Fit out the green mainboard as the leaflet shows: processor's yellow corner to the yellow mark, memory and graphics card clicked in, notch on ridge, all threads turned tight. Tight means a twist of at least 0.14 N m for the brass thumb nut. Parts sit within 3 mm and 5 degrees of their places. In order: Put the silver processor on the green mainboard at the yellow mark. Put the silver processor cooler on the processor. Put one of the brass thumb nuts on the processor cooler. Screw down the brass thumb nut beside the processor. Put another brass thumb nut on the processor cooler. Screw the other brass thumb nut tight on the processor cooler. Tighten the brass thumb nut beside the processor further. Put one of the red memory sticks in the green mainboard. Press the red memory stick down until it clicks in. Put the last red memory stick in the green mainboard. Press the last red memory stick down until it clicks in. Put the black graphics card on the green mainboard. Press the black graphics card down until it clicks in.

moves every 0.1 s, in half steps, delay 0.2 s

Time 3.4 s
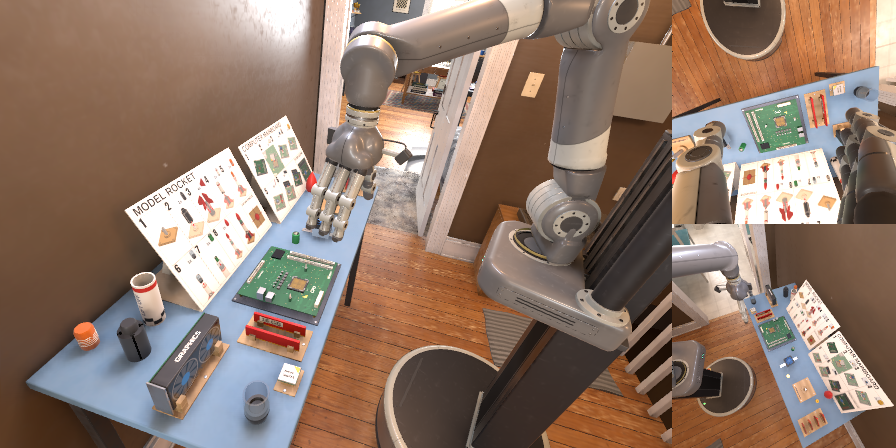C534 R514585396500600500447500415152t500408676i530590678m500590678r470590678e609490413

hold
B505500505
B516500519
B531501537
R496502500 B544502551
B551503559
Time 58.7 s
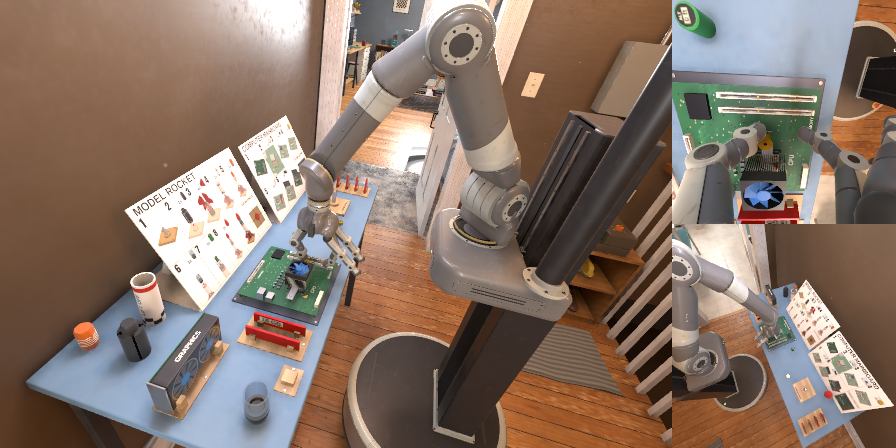C534 R500652431504600499597496475042t500463677i530624657m500528678r470625657e549503403

R471500509t500508498
R445500496t500501499
R454500465t500497500
R481500442
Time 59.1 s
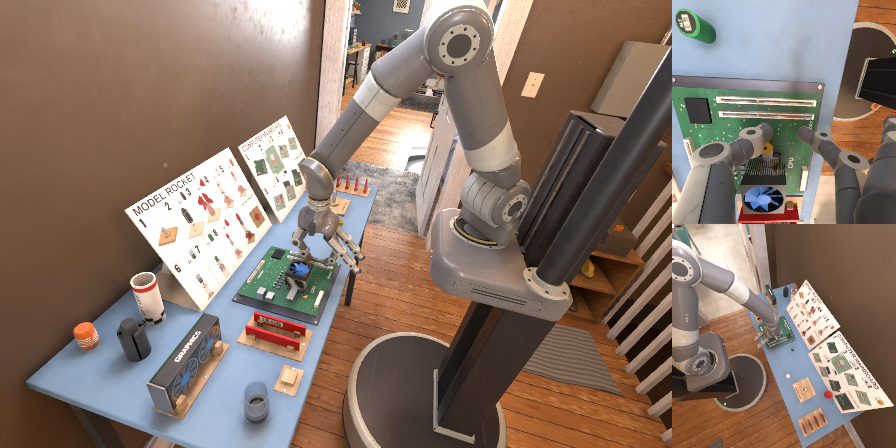C534 R501652433504600499597496475033t500473675i530624657m500529678r470625657e548503404

R506498463t500497501
R516500498
R513500523
R510500531
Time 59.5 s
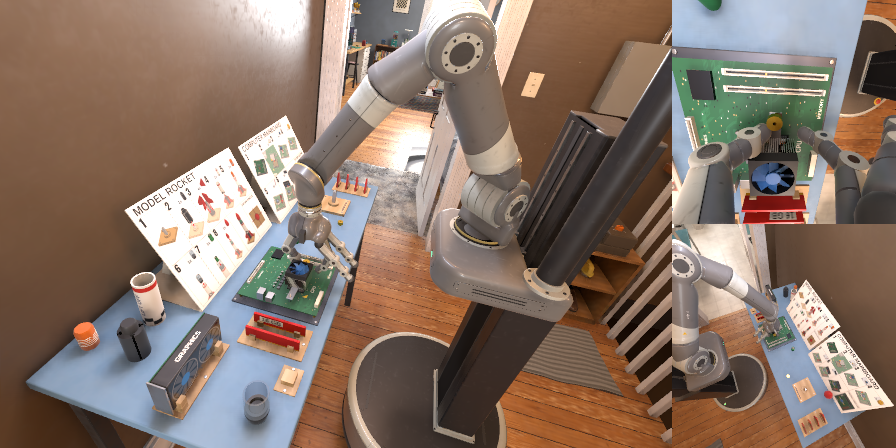C534 R496652425504600500597496475035t500470676i530624657m500528678r470625657e547505399

R517502530
R529502523t500504499
R535500508t500505499e516488516
R536500498t500507498e517486512
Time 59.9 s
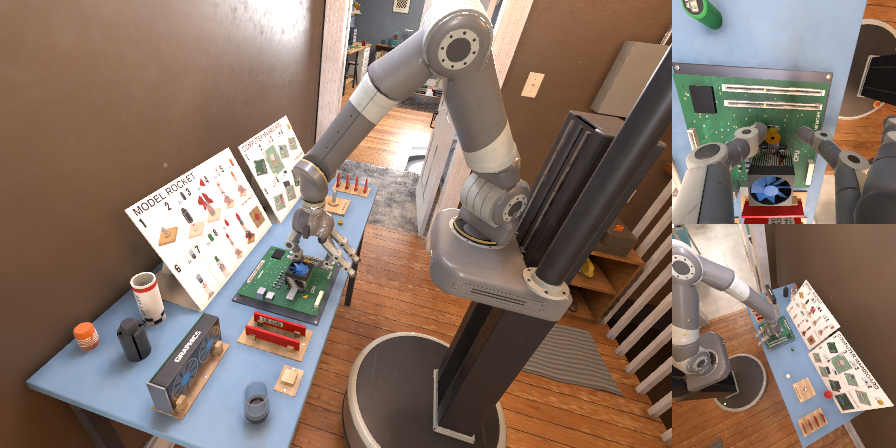C534 R498652430504600499597496475040t500465677i530624657m500528678r470625657e548504401

R527500503t500510498e509492509
R507500511t500512497e497500508
R471500509t500509498e482512500
R443500496t500503500
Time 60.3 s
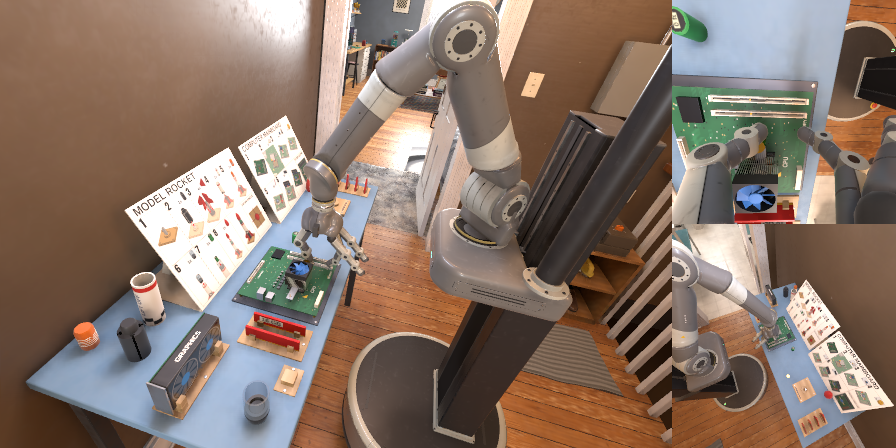C534 R503652432504600499597496474040t500466676i530624657m500528678r470625657e550502404

R454502465t500498501
R481500442t500496501
R506498463
R516500500t500498500
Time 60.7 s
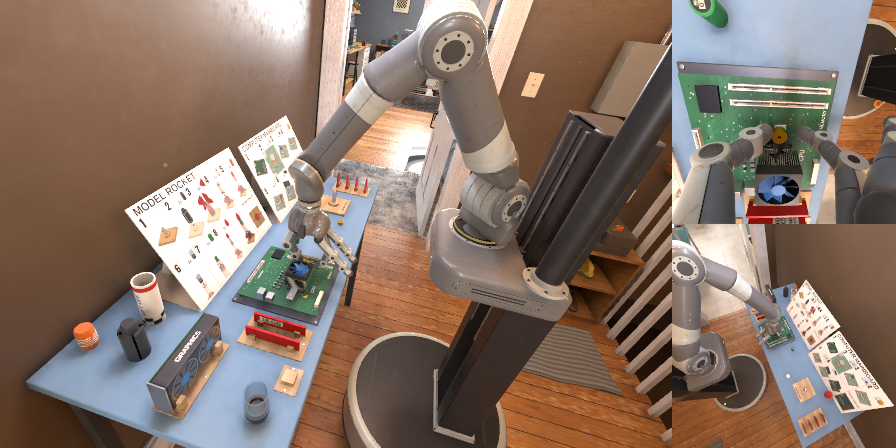C534 R495652430505600499597495475033t500473675i530624657m500528678r470625657e546505402

R513500523
R510500531
R519502530
R529502523t500504500
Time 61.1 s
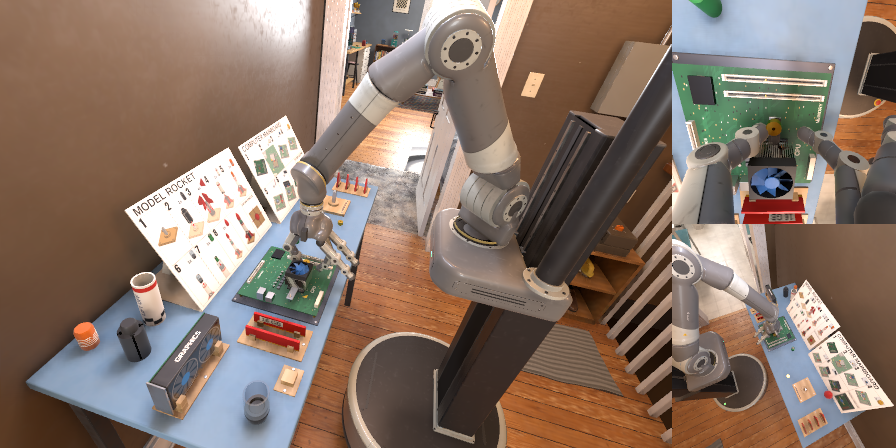C534 R496652426504600499597496475038t500467676i530624657m500528678r470625657e548504400

R535500508
R536500498t500507499
R525500503t500510498
R505502511t500512497
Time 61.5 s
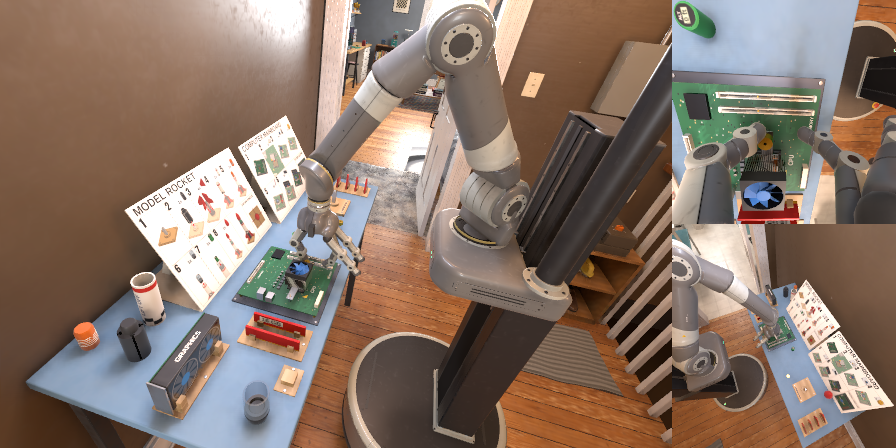C534 R501652432504600499597496474043t500462677i530624657m500528678r470625657e549503403

R471502509t500509498
R445500496t500502500
R454500465t500497501
R481500442
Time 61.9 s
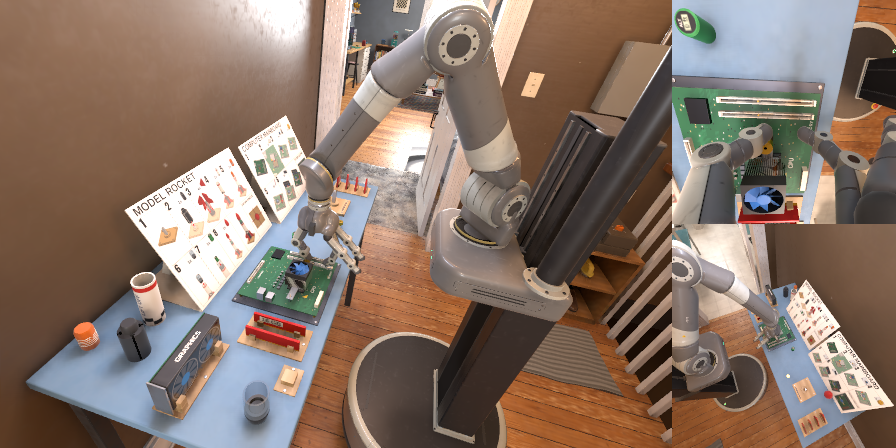C534 R501652433504600499597496475033t500473675i530624657m500529678r470625657e548503404

R506498463
R516500498t500498500
R513500523t500499500
R510500531
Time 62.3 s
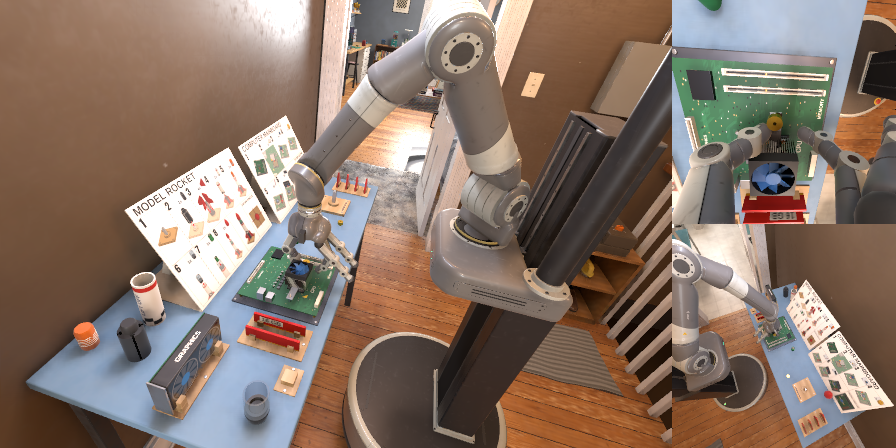C534 R496652425504600500597496475035t500470676i530624657m500529678r470625657e548505399

R519500530
R529500523t500504499
R535500508
R536502498t500507498
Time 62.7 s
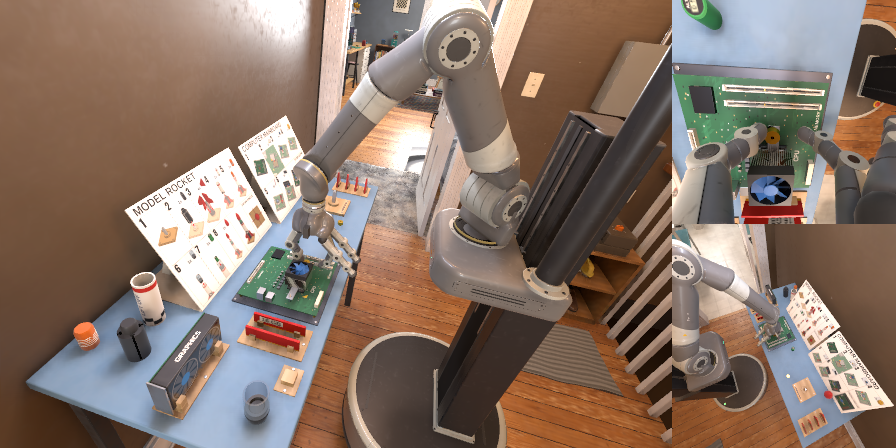C534 R498652430504600499597496475041t500465677i530624657m500528678r470625657e548504402

R525502503t500510498
R505500511t500511498
R471500509t500509498
R445500496t500502500
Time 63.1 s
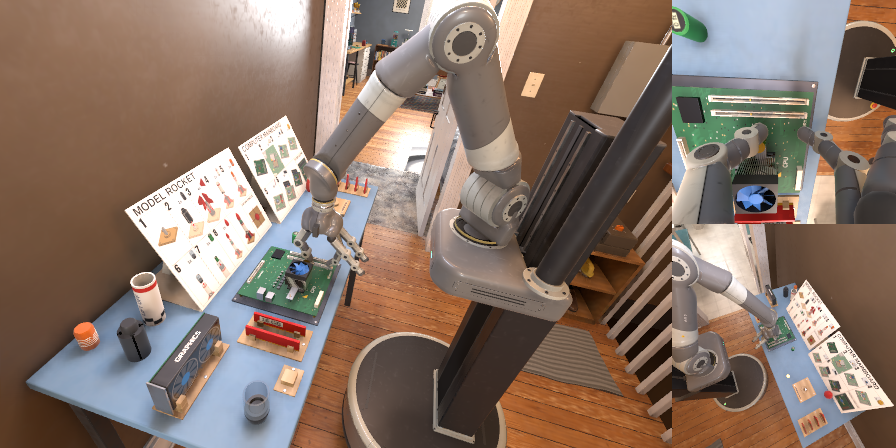C534 R503652432504600499597496474037t500468676i530624657m500529678r470625657e550502403

R454500465t500498501
R479500442t500496501e504504477
R497500458
R500500486
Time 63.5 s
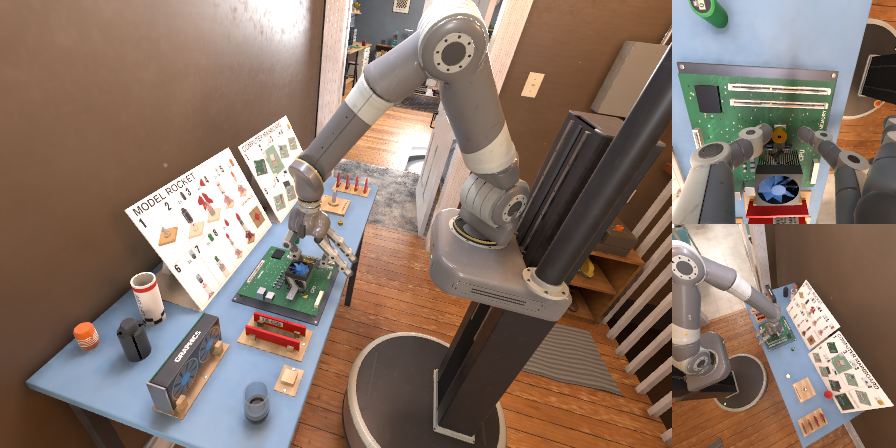C534 R494652428505600499597495475034t500472676i530624657m500528678r470625657e546506401

hold
hold
R511500507
R518500514
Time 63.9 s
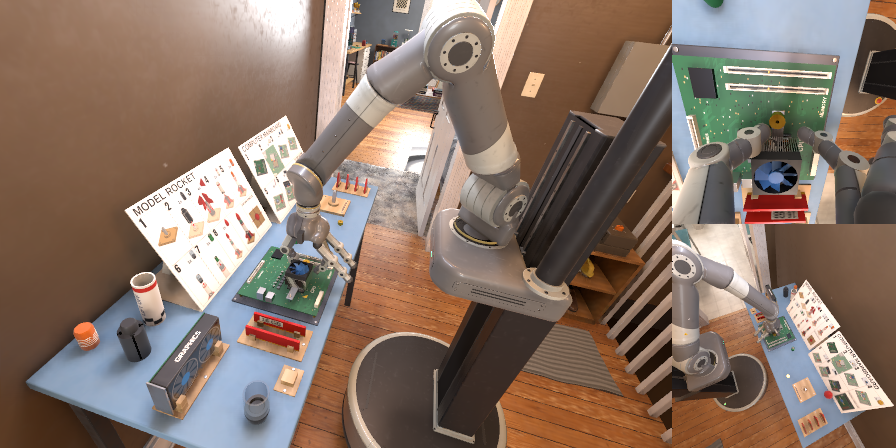C534 R494652424504600499597496475036t500470676i530624657m500528678r470625657e547505399

R513498523
R509500529
R517500530
R527500523t500505499
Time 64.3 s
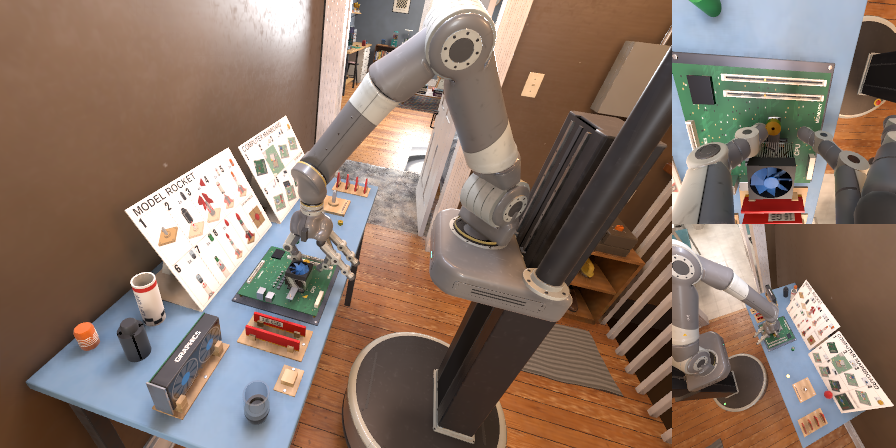C534 R496652427504600499597496475039t500466676i530624657m500528678r470625657e548504401

R535500508
R536502498t500508498
R525502503t500510498
R505500511t500511498
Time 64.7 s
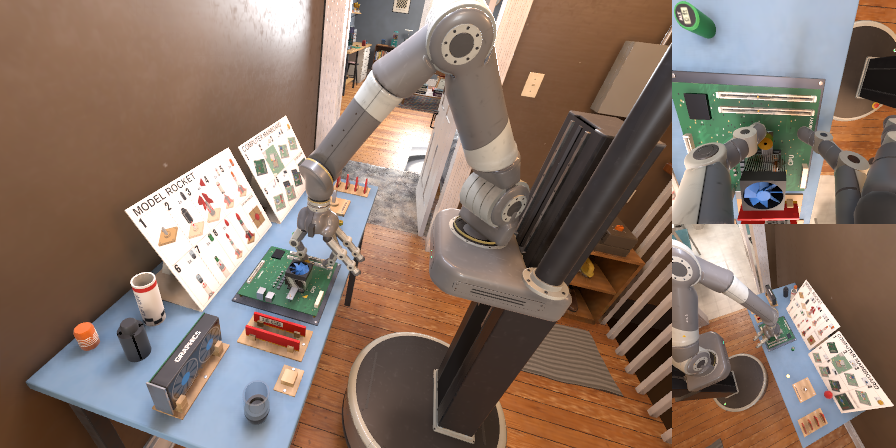C534 R500652431504600499597496475042t500463677i530624657m500528678r470625657e549503403

R469500508t500508498
R445500494t500501500
R456502465t500497501
R481500442t500495501
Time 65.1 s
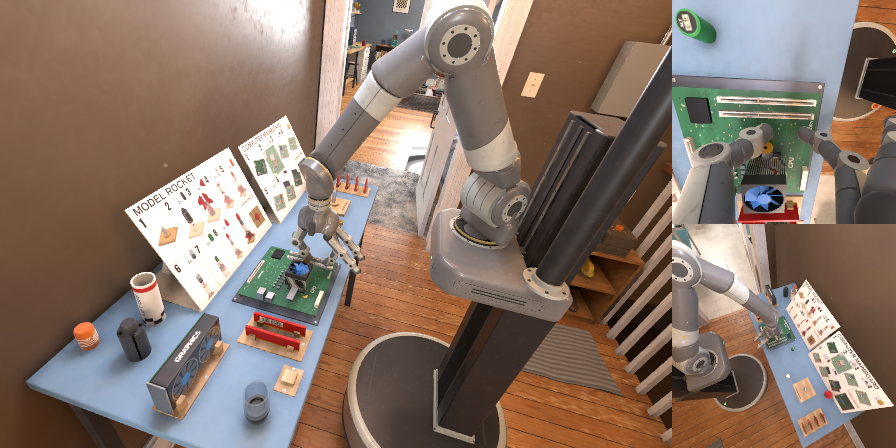C534 R499652433504600499597496475032t500474675i530624657m500529678r470625657e549503404

R504498463
R516500498
R513500523
R509500531t500501500
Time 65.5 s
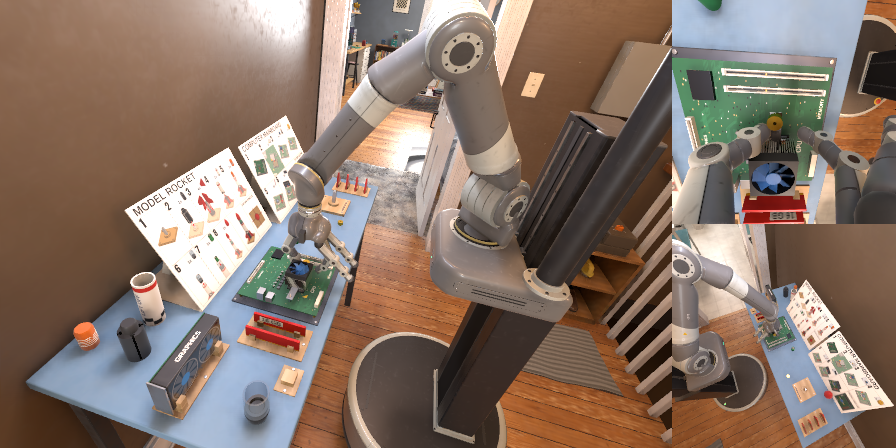C534 R496652425504600500597496475036t500469676i530624657m500529678r470625657e548505399

R517502530
R527500523t500504499
R535500508t500506499
R536500496t500507499
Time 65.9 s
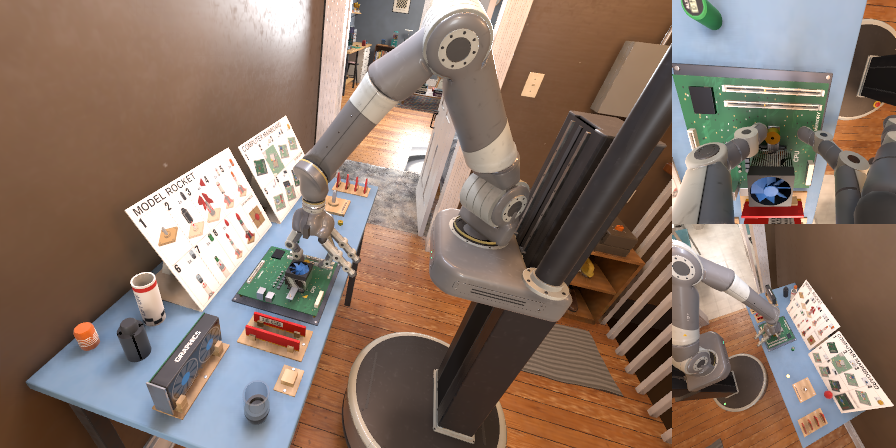C534 R498652430504600499597496475040t500465677i530624657m500529678r470625657e548504402

R525500503t500509499
R505502511t500511498
R471502507
R445500496t500501499
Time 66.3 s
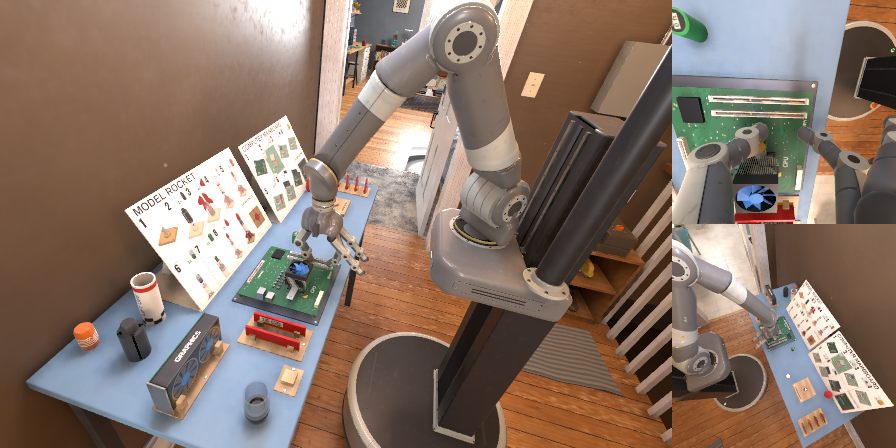C534 R503652432504600499597496474037t500469676i530624657m500529678r470625657e550502404

R456500465t500497500
R481500442t500496501
R504498463
R516500500
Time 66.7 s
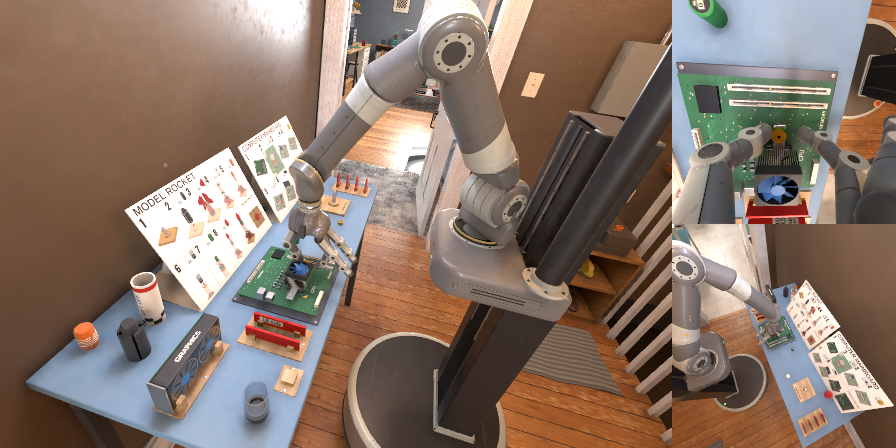C534 R495652428505600499597495475034t500471675i530624657m500529678r470625657e546506401

R513500523
R509500531
R519500530
R529500523t500504499
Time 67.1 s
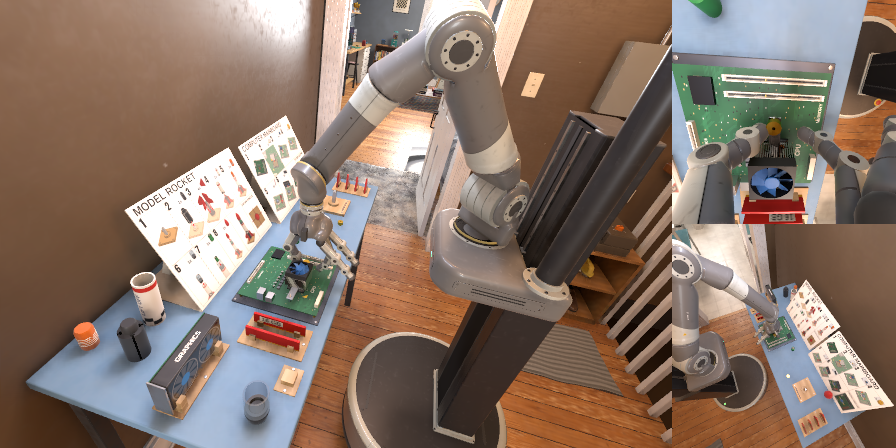C534 R496652427504600499597496475039t500467677i530624657m500529678r470625657e548505400

R535500508
R536502498t500508498e515486512
R525502503t500509498e508492513
R505500511t500511497
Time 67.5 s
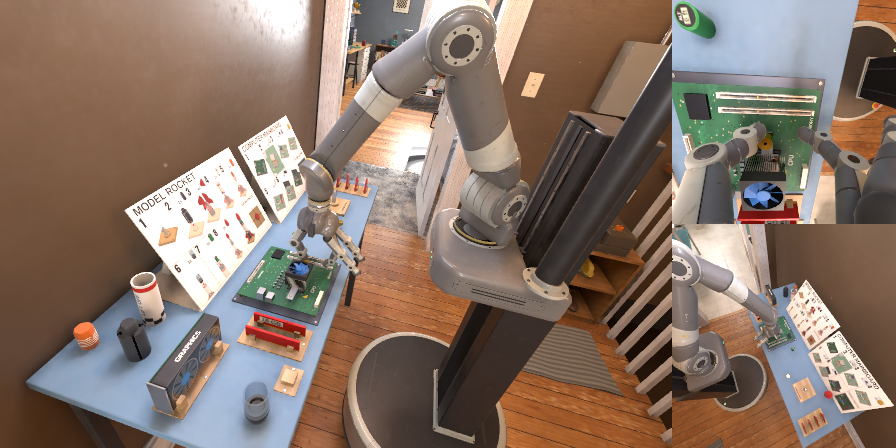C534 R501652432504600499597496474043t500463677i530624657m500529678r470625657e549503403

R469500508t500508498
R445500494t500501500
R456500465t500497501
R482500444
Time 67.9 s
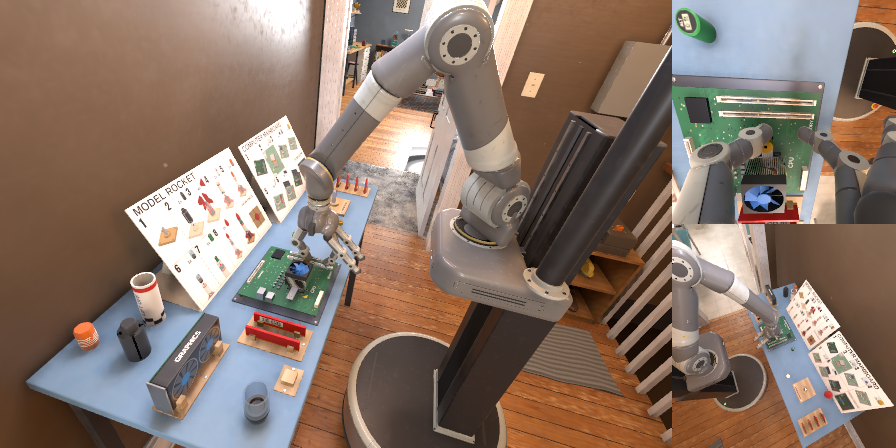C534 R499652433504600499597496475032t500473675i530624657m500529678r470625657e549503404

R504500463t500497501
R516500498
R513500523
R510500531
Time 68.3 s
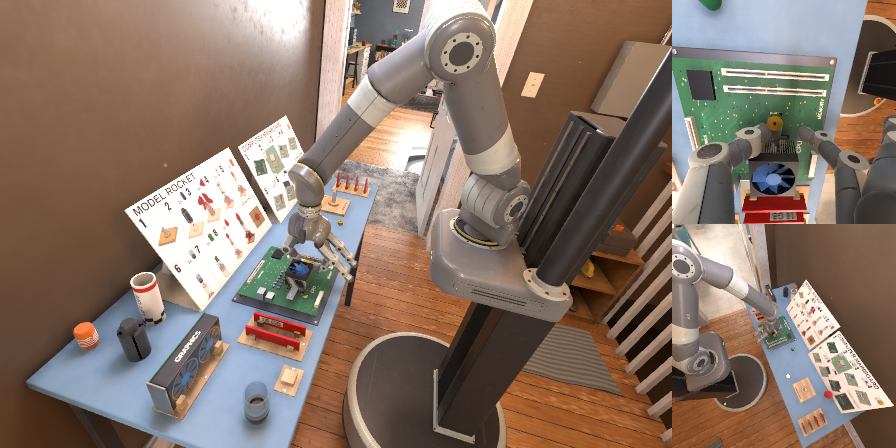C534 R496652425504600500597496475036t500470676i530624657m500529678r470625657e547505399

R517500530t500503499
R529500523
R535500508t500506499
R536500498
